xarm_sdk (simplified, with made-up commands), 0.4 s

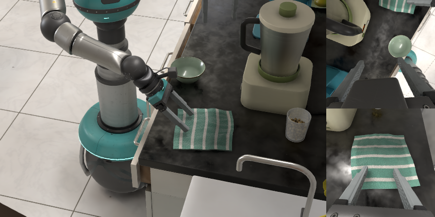R 566 131 31, 31 60 -74, 88 -47 -1, 60. L 363 288 236, 0 0 -100, 0 -100 0, 80. Camera 1689 -198 1130, -72 17 -67, 24 97 -2
right.set_servo_cartesian([566.5, 131.4, 30.7, -179.3, -42.6, 61.8])
right.set_gripper_position(637)
left.set_servo_cartesian([362.6, 287.5, 236.5, -180.0, -0.1, 0.1])
left.set_gripper_position(850)

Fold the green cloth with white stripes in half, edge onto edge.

right.set_servo_cartesian([567.8, 131.3, 21.0, -180.0, -42.7, 62.2])
left.set_servo_cartesian([362.6, 287.8, 236.3, -180.0, 0.0, 0.1])
